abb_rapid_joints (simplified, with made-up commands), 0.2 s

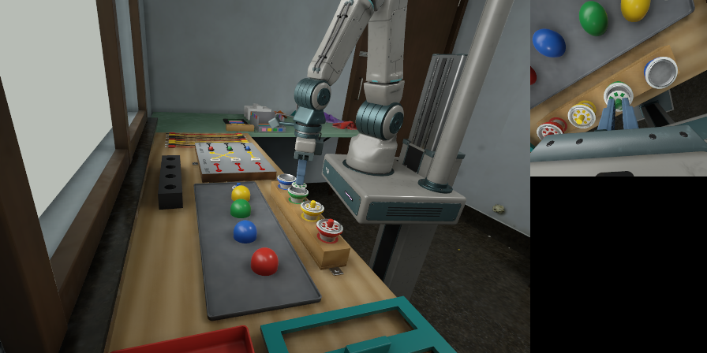R joints -29 11 -1 141 -1 28 45, 327 145 117, 0 -1 -100, -26 -96 1, 11. Torso joints 497. Camera 525 828 408, -13 -91 -39, -99 11 8
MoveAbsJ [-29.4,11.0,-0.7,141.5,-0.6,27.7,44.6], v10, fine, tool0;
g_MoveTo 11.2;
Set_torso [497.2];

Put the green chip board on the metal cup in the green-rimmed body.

MoveAbsJ [-29.0,12.9,-0.5,141.7,-0.2,25.6,44.0], v60, fine, tool0;
g_MoveTo 8.1;
